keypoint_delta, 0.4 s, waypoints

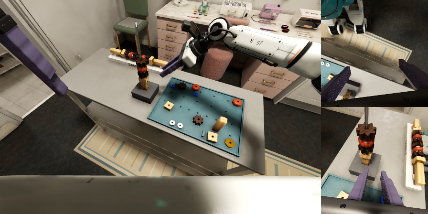R 17 363 452, -65 74 18, 27 0 96, 33. L -269 174 159, 0 100 0, -99 0 -10, 128. Camera 1258, 0 82 57, 100 0 0

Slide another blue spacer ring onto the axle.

R554601548502500484492500486 L500500500
